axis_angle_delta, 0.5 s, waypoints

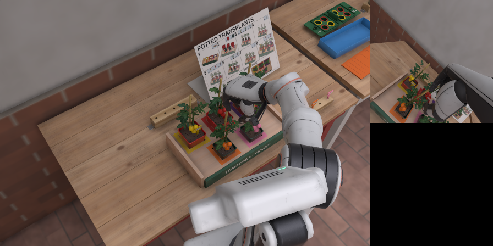R 496 -130 1096, 10 -3 -99, 93 37 8, 22, tips 21 35 177, 21 97 178, 9 61 105, -14 57 94, -31 55 85. Base. Camera -153 314 2119, 54 -22 -82, -37 -93 0

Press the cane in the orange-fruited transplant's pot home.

position: -0.2 0.0 -0.9; rotation: -0.16 0.99 0.05 0.6; gripper: 2.3; thumb: 0.1 0.0 0.0; index: 0.1 0.0 0.1; middle: 0.0 0.1 0.1; ring: 0.0 0.0 0.0; little: 0.0 0.0 0.0
